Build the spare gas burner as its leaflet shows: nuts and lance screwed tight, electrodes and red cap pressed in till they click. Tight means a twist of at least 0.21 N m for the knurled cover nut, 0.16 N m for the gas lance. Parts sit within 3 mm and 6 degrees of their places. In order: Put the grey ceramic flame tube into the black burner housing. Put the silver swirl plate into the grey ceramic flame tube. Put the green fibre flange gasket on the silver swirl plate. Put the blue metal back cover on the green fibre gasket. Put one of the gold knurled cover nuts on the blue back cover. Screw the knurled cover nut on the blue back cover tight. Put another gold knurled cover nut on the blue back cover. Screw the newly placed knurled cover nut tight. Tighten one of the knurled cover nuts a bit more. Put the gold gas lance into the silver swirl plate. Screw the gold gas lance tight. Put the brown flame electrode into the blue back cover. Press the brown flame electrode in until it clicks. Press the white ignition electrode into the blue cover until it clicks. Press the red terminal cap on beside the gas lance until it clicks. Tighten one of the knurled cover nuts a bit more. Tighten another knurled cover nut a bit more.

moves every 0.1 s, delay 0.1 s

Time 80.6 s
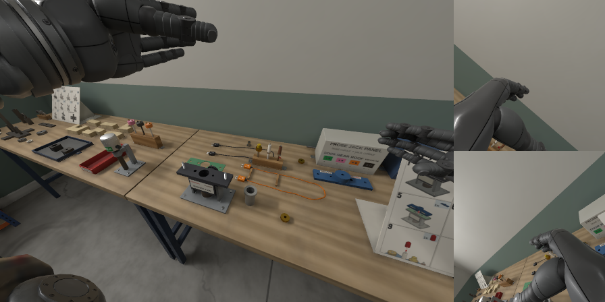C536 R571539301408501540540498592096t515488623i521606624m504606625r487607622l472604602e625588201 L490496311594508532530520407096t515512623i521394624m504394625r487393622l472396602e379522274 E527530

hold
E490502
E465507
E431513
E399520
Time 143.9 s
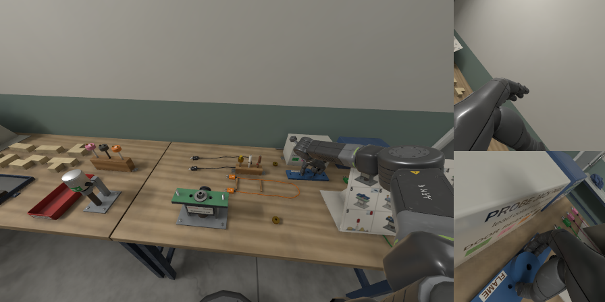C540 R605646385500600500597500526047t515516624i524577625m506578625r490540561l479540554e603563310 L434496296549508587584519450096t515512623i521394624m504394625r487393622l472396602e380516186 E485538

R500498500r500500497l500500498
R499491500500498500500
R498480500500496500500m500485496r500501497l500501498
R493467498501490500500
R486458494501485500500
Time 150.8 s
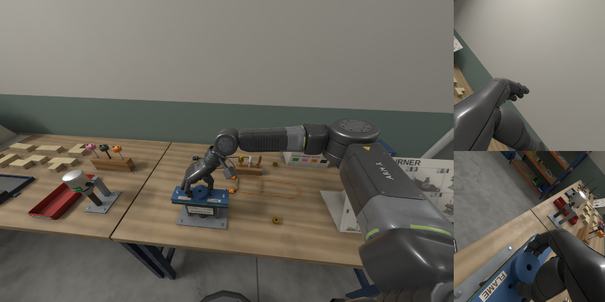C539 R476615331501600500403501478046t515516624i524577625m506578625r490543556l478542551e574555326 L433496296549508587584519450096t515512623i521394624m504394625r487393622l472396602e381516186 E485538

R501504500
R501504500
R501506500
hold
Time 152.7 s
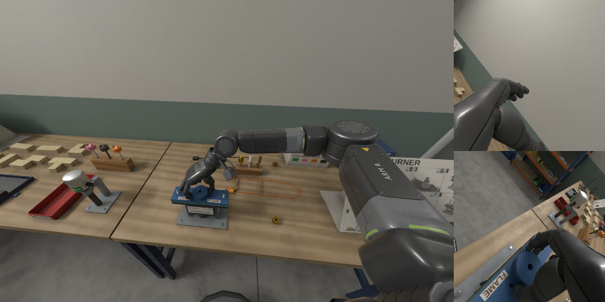C539 R476616331501600501403501477062t515510624i524586625m506587625r490540564l479539558e574555326 L434496296549508587584519450096t515512623i521394624m504394625r487393622l472396602e381516186 E485538

R501487500t500501500i500499500r500500502
R502471500t500505500i500492500m500493500r500500501l500500501
R505458499502500501500i500489500m500488500e507478497
R514459497507500504500i500490500m500489500e521476492
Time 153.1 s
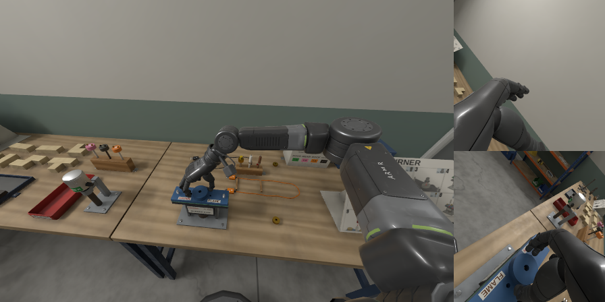C540 R477607331501600501403501477056t515512625i524582625m506584626r490540566l479539559e576550325 L433496296549508587584519450096t515512623i521394624m504394625r487393622l472396602e381516186 E485538

R525468496512499506500t500504500i500495500m500495500
R531482496515499508500i500497500m500497500
R533498495516500508500t500503500i500499500
R532509495516500508500i500498500m500498500
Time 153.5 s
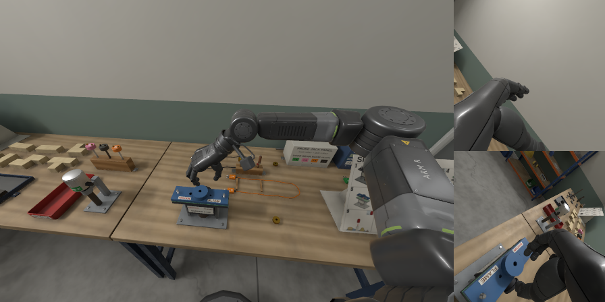C539 R486596330492598519403496476043t515517625i524575626m506575626r490540566l479539560e592546318 L434496296549508587584519450096t515512623i521394624m504394625r487393622l472396602e381516186 E485538

R532515495516499508500t500507499i500496499m500496499r500500498l500501498
R535521494516499508500t500502500i500500499m500501500r499500500l501500500
R539524494515499508500i500501500m500501500r499500500
R542526494512499506500r500500501l500500501
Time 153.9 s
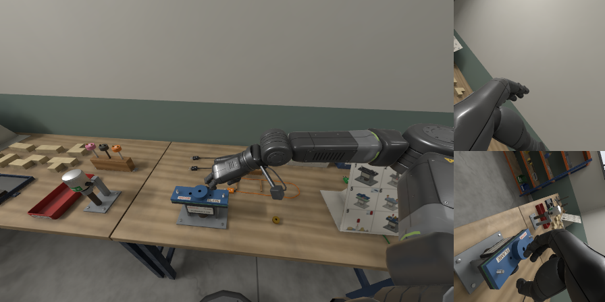C540 R500603329480589541404491474037t515521624i524573625m506573625r490540566l479539559e611554304 L434496296549508587584519450096t515512623i521394624m504394625r487393622l472396602e381516186 E485538

R545528495508500503500t500499500
R545528496501500500500t500499500
R545529497495500497500
R541526499490499495500
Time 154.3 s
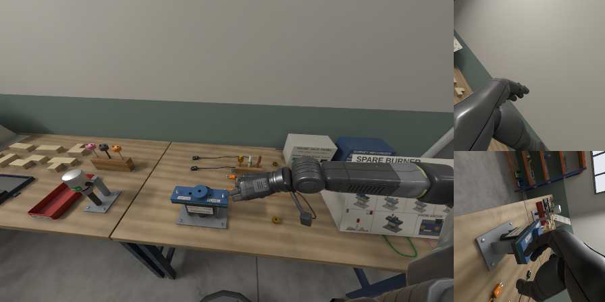C539 R516613327476584549404489473040t515520624i524574625m506574625r490540566l478539560e622558290 L434496296549508587584520450096t515512623i521394624m504394625r487393622l472396602e380516186 E485538

R538524500486499492500
R533521500483499492500
R529519500483499492500
R527520500483500491500
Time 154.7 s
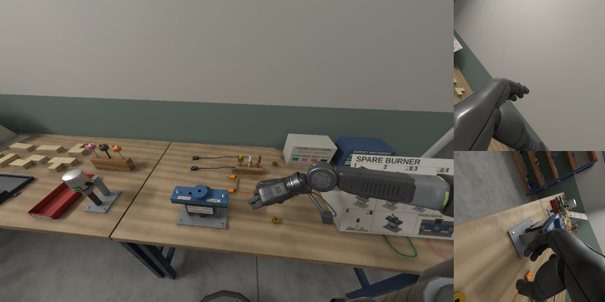C539 R534625326485594529404493474040t515519624i524574625m506574625r490540566l478539560e626559282 L434496296549508587584520450096t515512623i521394624m504394625r487393622l472396602e381516186 E485538

R527522500483500491500
R527527501484500492500e494500512
R525531501485500492500
R517527501490500494500
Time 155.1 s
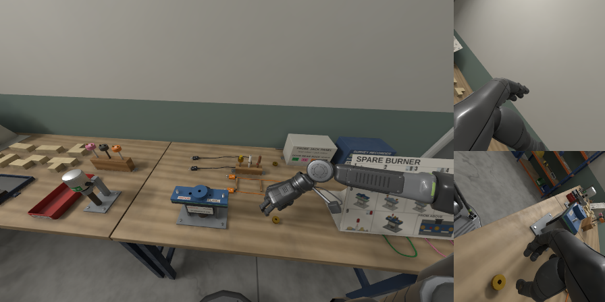C539 R546635325496600507403498474040t515519624i524574625m506574625r490540566l478539560e624559286 L434496296549508587584520450096t515512623i521394624m504394625r487393622l472396602e380516186 E485538

R508522500495500497500
R502512501
R500504501
hold
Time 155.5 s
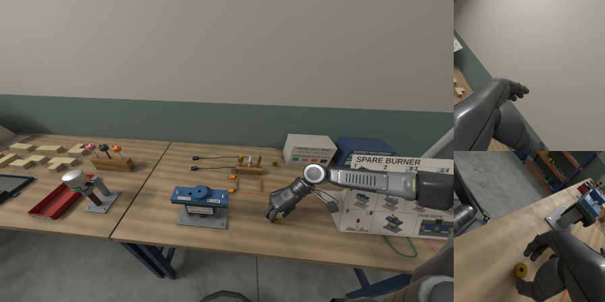C539 R550643324500600499403500474040t515519624i524574625m506574625r490540566l478539560e623561288 L434496296549508587584519450096t515512623i521394624m504394625r487393622l472396602e380516186 E485538

hold
R497506501
R496512501
R497515501
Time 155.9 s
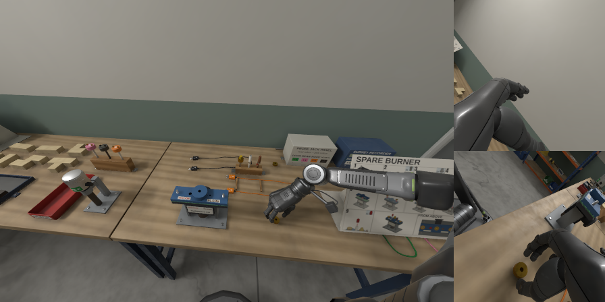C539 R549645324500600500403500475040t515519624i524574625m506574625r490540566l478539560e622561290 L434496296549508587584520450096t515512623i521394624m504394625r487393622l472396602e380516186 E485538

R498513502
R499508501
hold
hold
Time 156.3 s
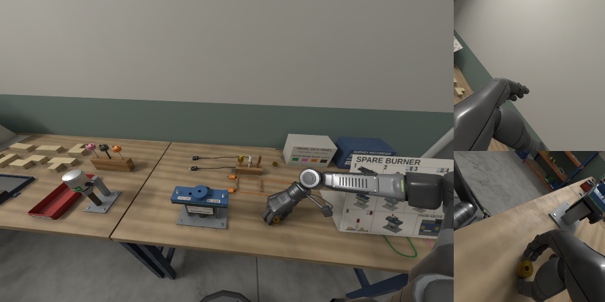C539 R549649324500600500403500474040t515519624i524574625m506574625r490540566l478539560e621562291 L434496296549508587584519450096t515512623i521394624m504394625r487393622l472396602e380516186 E485538

Rt500505500i500495500m500495500
hold
Rt500505500i500495500m500495500
Rt500505500i500495500m500495500
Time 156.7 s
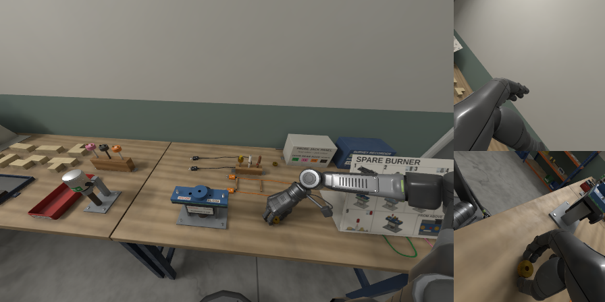C539 R549649324500600500403500475031t515523624i524569625m506569625r490540566l478539560e621562291 L434496296549508587584520450096t515512623i521394624m504394625r487393622l472396602e380516186 E485538

Ri500495500m500495500
Rt500505500i500495500m500495500
Rt500505500i500495500m500495500
Rt500501500i500499500m500495500
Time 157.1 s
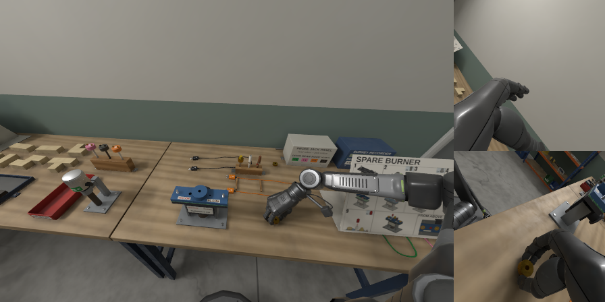C539 R549649324500600500403500475024t515526625i524565626m506565626r490540566l478539560e621562291 L434496296549508587584520450096t515512623i521394624m504394625r487393622l472396602e380516186 E485538

Rt500505499i500498499m500498499
Rt501511497i499496498m500497498r500500498l501500498
Rt501517495i499493498m499495497r500500497
Rm499494497l501500497
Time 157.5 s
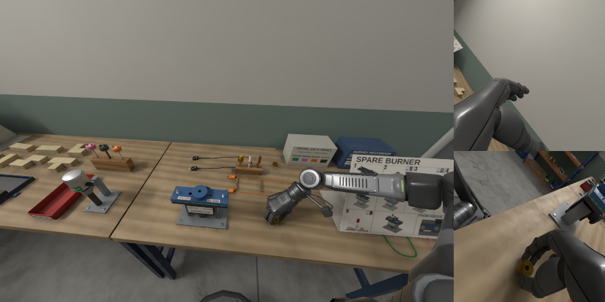C539 R549649324500600500403500475021t515528624i524564625m506564625r490540565l479539558e621562291 L434496296549508587584519450096t515512623i521394624m504394625r487393622l472396602e380516186 E485538

Ri499492498m500493497r500500497
Rr500500497l501500497
Rr500500497
hold
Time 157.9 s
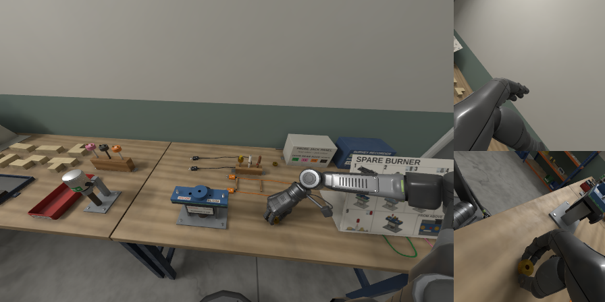C539 R549649324500600500403500475021t515528624i524564625m507564625r490540561l479539555e621562291 L434496296549508587584519450096t515512623i521394624m504394625r487393622l472396602e380516186 E485538

Rr500500497l500500498
R499495500
R499487500
R498473501500499500500r500501498l500501498
R497459501
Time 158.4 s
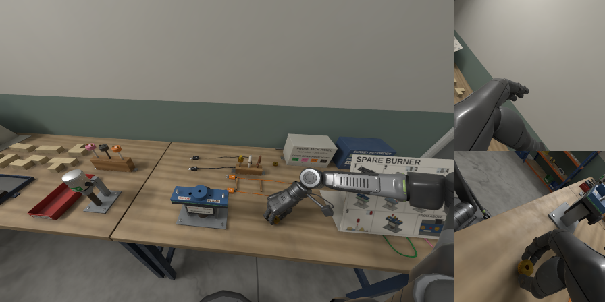C539 R549647324500600500403500475021t515528624i524564625m507564625r490540559l479539553e622562290 L434496296549508587584519450096t515512623i521394624m504394625r487393622l472396602e380516186 E485538

R492449502500498500500
R486446502500497500500r499501499l500501499
R478449503500495500500e495488510
R468455504499494500500e486486523
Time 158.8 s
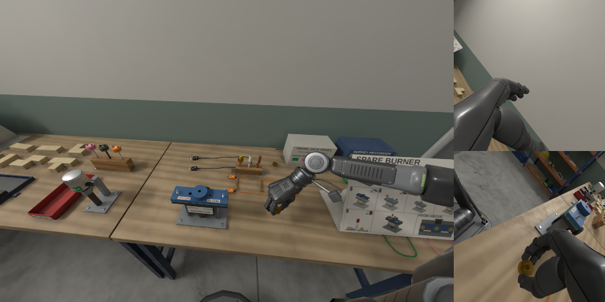C539 R545625325500600500404500471021t515528624i524564625m507564625r490541557l479541551e623557289 L434496296549508587584520450096t515512623i521394624m504394625r487393622l472396602e380516186 E485538

R458464505499492500500r500502499l500501500
R450475506499490500500
R446484506500488500500
R443489507500488500500e455490544
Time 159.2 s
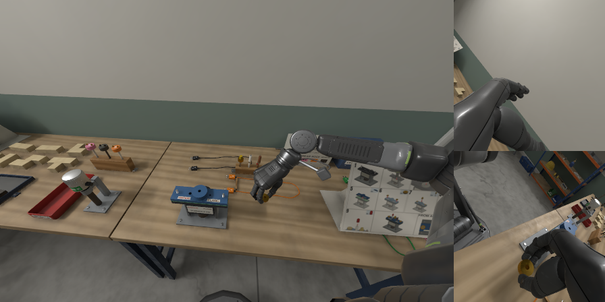C539 R530612326500600500408500461021t515528624i524564625m507564625r490542556l478542551e615553299 L434496296549508587584519450096t515512623i521394624m504394625r487393622l472396602e381516186 E485538

R443491506500488500500e450491541
R443491506500488500500e448492536
R444492506500488500500e447496531
R444492506500488501500e443496527
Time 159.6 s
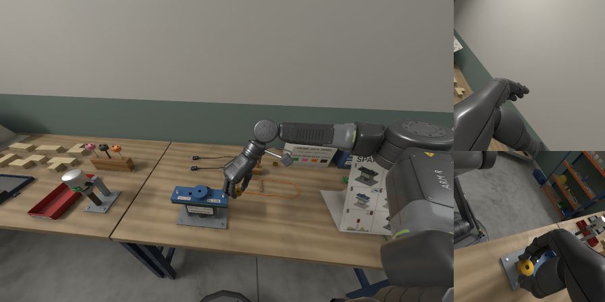C540 R506608328501600499416500445021t515528624i524564625m507564625r490543556l478542551e595549316 L434496296549508587584519450096t515512623i521394624m504394625r487393622l472396602e381516186 E485538

R444492506500489501500
R444491506501488501500
R444493506501488500500
R445494506500489500500e434501508
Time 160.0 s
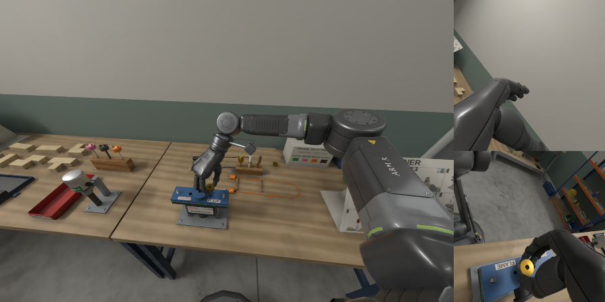C540 R480605331500600500429500430021t515528624i524564625m507564625r490543556l478542551e563550327 L434496296549508587585519450096t515512623i521394624m504394625r487393622l472396602e381516186 E485538

R448498505500489500500e437503502
R451504505501489501500e439506497
R462511504501492501500
R479515502501496500500
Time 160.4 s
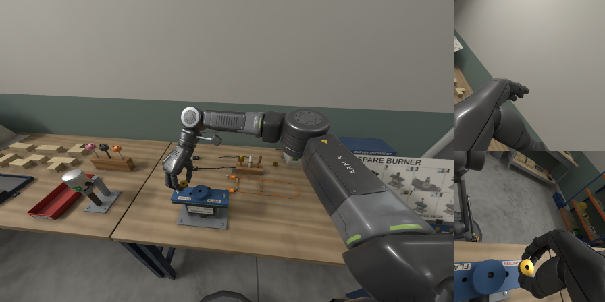C540 R458605333500600499441500419021t515528624i524564625m507564625r490543556l478542551e538552327 L434496296549508587585519450096t515512623i521394624m504394625r487393622l472396602e381516186 E485538

R494514501
R501506501500500501500
R502500501500500501500
hold
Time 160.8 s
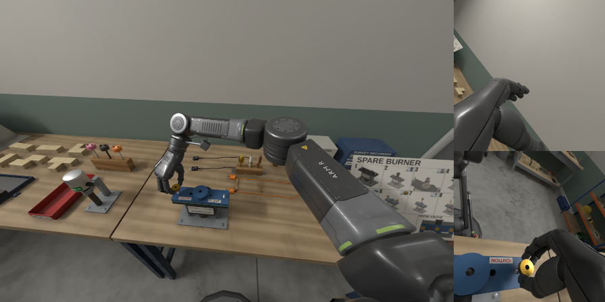C540 R455610334500600500443500418021t515528624i524564625m507564625r490543556l478542551e535555326 L434496296549508587584519450096t515512623i521394624m504394625r487393622l472396602e381515186 E485538

hold
hold
hold
R503499500
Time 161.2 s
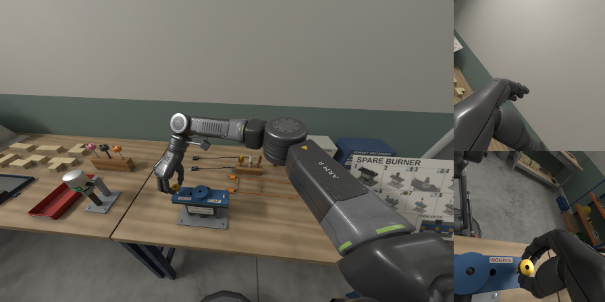C539 R454610334500600500443500418021t515528624i524564625m507564625r490543556l478542551e535555326 L434496296549508587584519450096t515512623i521394624m504394625r487393622l472396602e381516186 E485538

hold
hold
hold
hold
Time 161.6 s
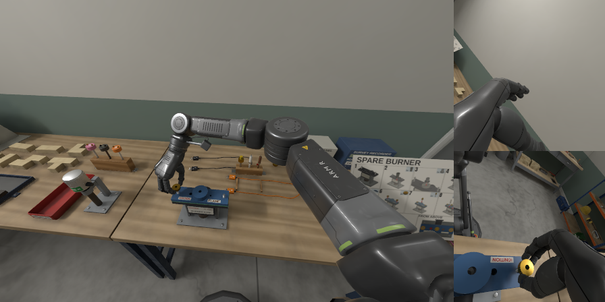C539 R455610334500600500443500418021t515528624i524564625m507564625r490543556l478542551e536555327 L434496296549508587584519450096t515512623i521394624m504394625r487393622l472396602e381516186 E485538

R501500499
R501501499499500499500
R502503500499500498500
R502504500499500498500
R501504500
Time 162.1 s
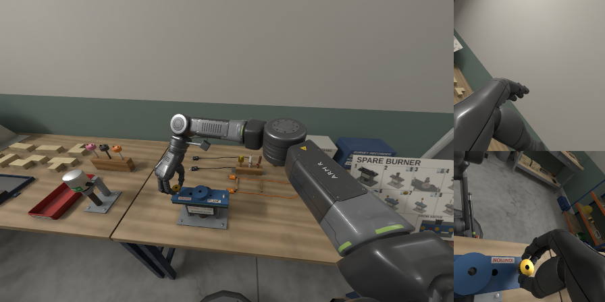C539 R455611334503600499443500418021t515528624i524564625m507564625r490543556l478542551e535555326 L434496296549508587584519450096t515512623i521394624m504394625r487393622l472396602e381516186 E485538

R501504500
R501505500
R501505500
R501505500
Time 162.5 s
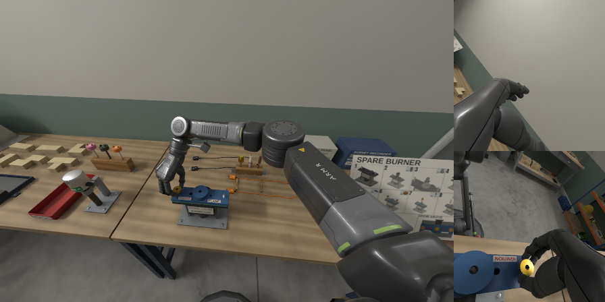C539 R455614334503600498443500418021t515528624i524564625m507564625r490543556l478542551e534557326 L434496296549508587584519450096t515512623i521394624m504394625r487393622l472396602e381516186 E485538

R501504500
R501505500500500500500
R501499500
hold
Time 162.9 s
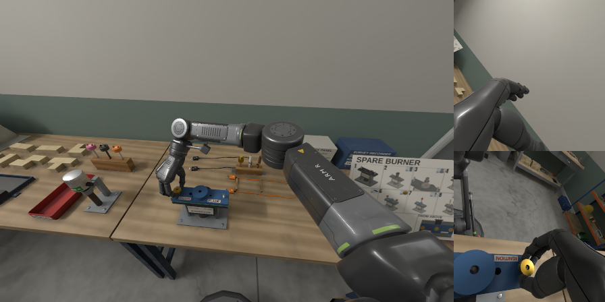C539 R455614334503600498443500418021t515528624i524564625m507563625r490543556l478542551e534558326 L434496296549508587584519450096t515512623i521394624m504394625r487393622l472396602e381516186 E485538

hold
hold
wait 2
R501499500500511500500
R501499501500524500500
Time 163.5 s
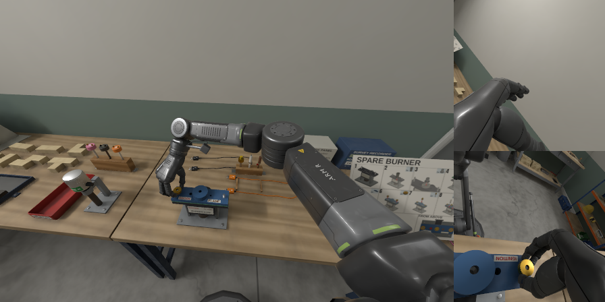C539 R455614333503600498442500419021t515528624i524564625m507563625r490543556l478542551e536557327 L434496296549508587584519450096t515512623i521394624m504394625r487393622l472396602e381516186 E485538

R502499501500537500500e536487505
R502500501500545500500
R502500500500546501500t502514496e532469500
R502499500500543501500
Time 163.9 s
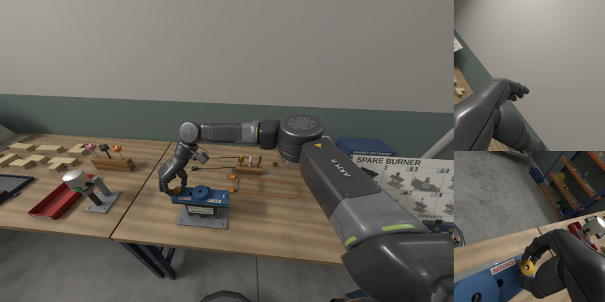C539 R455614334502600497408501461021t515528624i524564625m507564625r490543556l478542551e550549328 L434496296549508587584519450096t515512623i521394624m504394625r487393622l472396602e381515186 E485538

R502499500500538501500
R501500499500532500500e492451489
R501500499500527500500e478443482
R500500499500526500500
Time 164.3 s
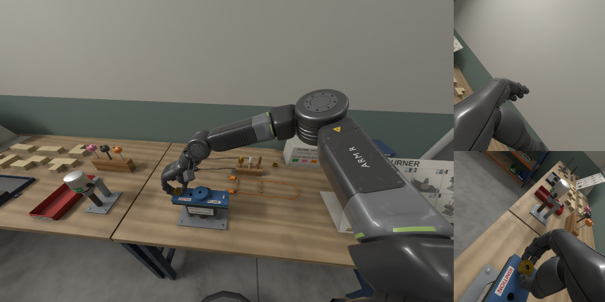C539 R455615333500600497401500511021t515528624i524564625m507564625r490543556l478542551e547529324 L433497296549508587584519450096t515512623i521394624m504394625r487393622l472396602e381516186 E485538

R501500499500522500500
R501499500499516500500
R502500500499511500500e465473473
R502500500500509500500e474482479
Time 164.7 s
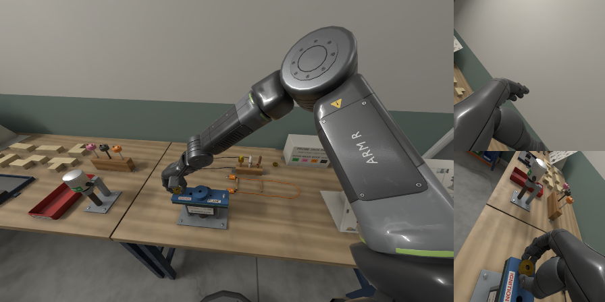C539 R455614334499600497408500538021t515528624i524564625m507564625r490543556l478542551e532511312 L434496296549508587585519450096t515512623i521394624m504394625r487393622l472396602e382516186 E485538

R502500500500509499500e488492490
R501500500500509500500t503514497i498491498e504504504
R501500500500509500500
R501500500500509500500
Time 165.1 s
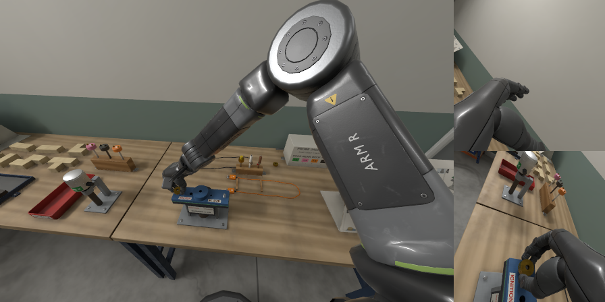C539 R456614334499600497412500548021t515528624i524564625m507564625r490543556l478542551e530510310 L434496296549508587584519450096t515512623i521394624m504394625r487393622l472396602e382515186 E485538

R501500500500509500500
R501500499500509500500
R500500499500508500500
R500500500500508500500
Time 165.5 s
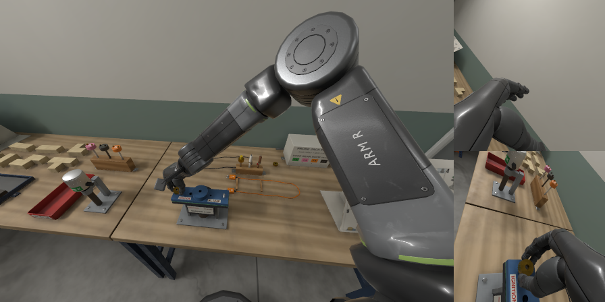C540 R456614333498600497420500559021t516529624i524565626m507564625r490543556l478542551e533512313 L434496296549508587584519450096t515512623i521394624m504394625r487393622l472396602e382515186 E485538

R501500500500513501500e504510508
R501500499500527501500e506522515
R500500499500540500500e502533519
R500500499499548500500e493544519
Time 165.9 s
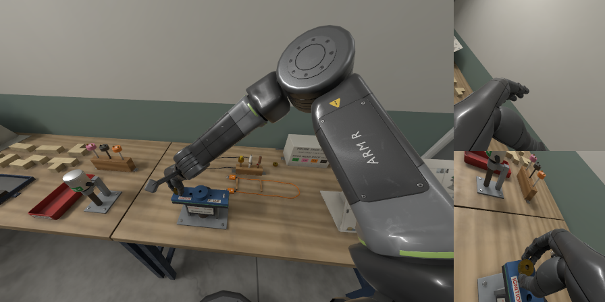C539 R455614334497600498434500575021t515528624i524564626m507564625r490543556l478542551e535516316 L434496296549508587584519450096t515512623i521394624m504394625r487393622l472396602e381516186 E485538

R500500499500551500500e483547515
R500500499500551500500e471538505
R500500499500550500500e469538501
R500500499500543500500e475541501
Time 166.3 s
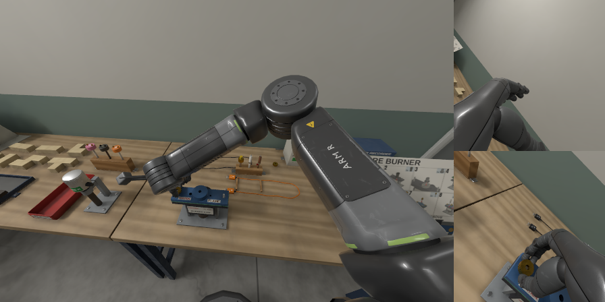C539 R455614333496600500507500600021t515528625i524564626m507564625r490543556l478542551e525537321 L433496296549508587584519450096t515512623i521394624m504394625r487393622l472396602e381516186 E485538

R500500499500533500500e482538500
R500500499499518500500
R500500499499507500500
hold
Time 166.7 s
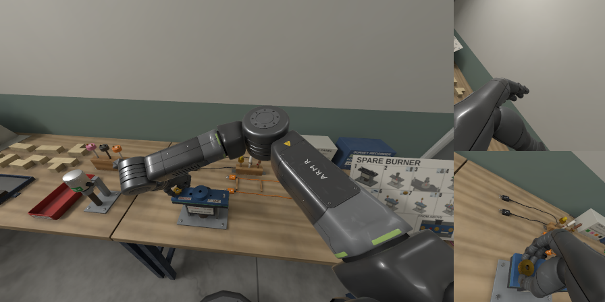C539 R455615333496600502544500590021t515528624i524564626m507564625r490543556l478542551e521547321 L434496296549508587584519450096t515512623i521394624m504394625r487393622l472396602e381516186 E485538

hold
R500500500499488498500t503511498i499493498m499495499e509514505
R500500500499474497500t501504499i499498499m500498499e519516509
R500500500499460498500t499499500i500501500m500501500
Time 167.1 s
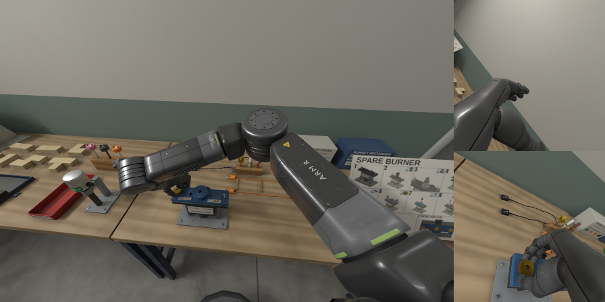C539 R455615333498600501535500594021t516528625i524564626m506564625r490543556l478542551e525550323 L434497296549508587584519450096t515512623i521394624m504394625r487393622l472396602e381516186 E485538

R500500500500451499500t499498500i500501500m501502500
R500499500500446499500t499498500i500501500m500502500
R500499500500446500500t499498500i500502500m500502500
R501499500500446500500t499495500i500506500m500504500r500499501l500499501
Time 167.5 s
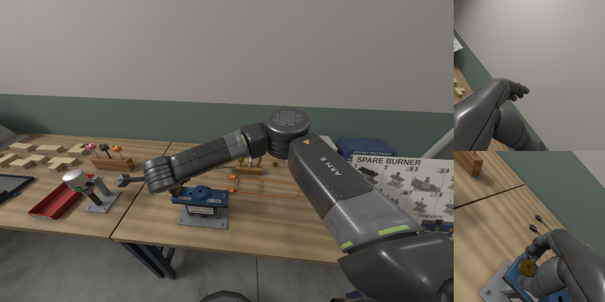C539 R455614333500600500475500597025t516526625i524566626m507567625r490543556l478542551e537549327 L434496296549508587584519450096t515512623i521394624m504394625r487393622l472396602e381516186 E485538

R502499501500447500500t500497500i500505500m500504500r500497503l500500503
R502499501499453501500i500503500r500498506l500499504e531499501
R501499501499459501500m500501500r500499504l501498506
R501499501499463501500r500500503
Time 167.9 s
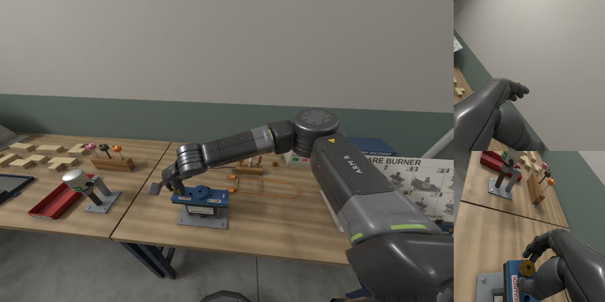C540 R455614333500600500416500555033t515523625i524571626m506571625r490540559l478541554e553549328 L434496296549508587584519450096t515512623i521394624m504394625r487393622l472396602e381516186 E485538

R500498502500464501500r500500502l500499502
R501499502500465500500r500500502l500500502
R501500501500464500500r500500502e494517501
R501500500500461500500r500500502
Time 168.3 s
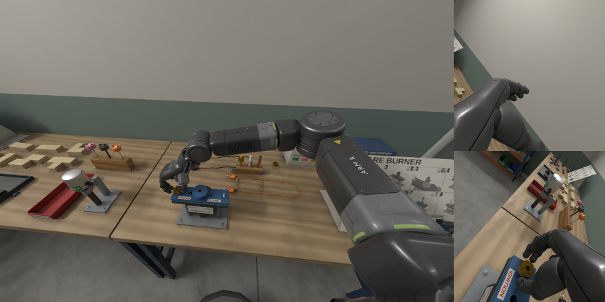C540 R455613333500600500400500506033t515523625i524571626m507571625r490540563l478540558e556552328 L434496296549508587584519450096t515512623i521394624m504394625r487393622l472396602e381516186 E485538

R501499500500458500500t500501500r500500502
R501499500500454500500r500500502e469520498
R501499500500450500500
R500499500500446500500
